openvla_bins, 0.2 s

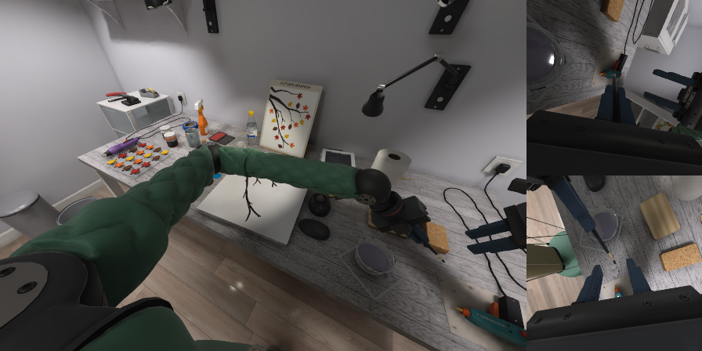R 507 157 439, -37 54 75, 61 -47 64, 40. L 410 162 481, 74 65 18, 56 -45 -69, 7. Base. Head 21 41. Camera 1397, -1 -75 -66

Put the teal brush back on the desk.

114 130 132 137 106 113 93 130 133 130 122 138 115 0 128 128 128 128 128
